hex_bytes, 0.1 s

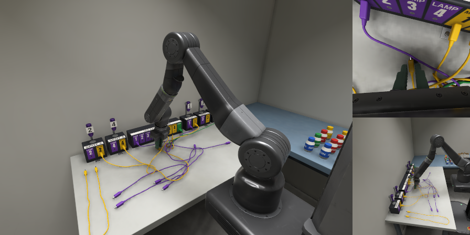R -110 557 858, -15 98 12, 64 0 77, 15. Base. Camera 585, -1 40 91, 100 2 0

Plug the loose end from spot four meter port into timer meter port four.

7FF7FE82C800800800DDA800800800
